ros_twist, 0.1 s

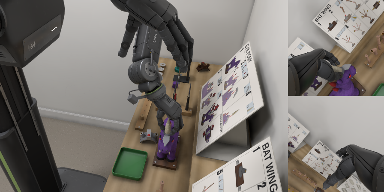R 490 -242 603, 0 0 -100, 100 0 0, 81, tips 13 -10 103, 18 89 104, 3 90 105, -11 90 102, -24 88 86. L 506 -25 230, 0 -1 -100, -97 24 0, 22, tips 13 -22 105, 20 -56 105, 6 -56 105, -8 -34 55, -18 -33 50. Base. Camera 555 -587 796, -17 77 -62, 97 23 2

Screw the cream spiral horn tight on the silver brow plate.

right_twist: {linear: {x: 0.000, y: 0.000, z: 0.000}, angular: {x: 0.00, y: 0.00, z: 0.00}}
right_gripper: {position: 0.081}
right_thumb: {thumb_x: 0.000, thumb_y: 0.000, thumb_z: 0.000}
right_index: {index_x: 0.000, index_y: 0.000, index_z: 0.000}
right_middle: {middle_x: 0.000, middle_y: 0.000, middle_z: 0.000}
right_ring: {ring_x: 0.000, ring_y: 0.000, ring_z: 0.000}
right_little: {little_x: 0.000, little_y: 0.000, little_z: 0.000}
left_twist: {linear: {x: 0.000, y: 0.000, z: 0.000}, angular: {x: -0.01, y: 0.04, z: 1.90}}
left_gripper: {position: 0.021}
left_thumb: {thumb_x: 0.000, thumb_y: 0.000, thumb_z: 0.000}
left_index: {index_x: 0.000, index_y: 0.000, index_z: 0.000}
left_middle: {middle_x: 0.000, middle_y: 0.000, middle_z: 0.000}
left_ring: {ring_x: 0.000, ring_y: 0.000, ring_z: 0.000}
left_little: {little_x: 0.000, little_y: 0.000, little_z: 0.000}
cmd_vel: {linear: {x: 0.000, y: 0.000}, angular: {z: 0.00}}
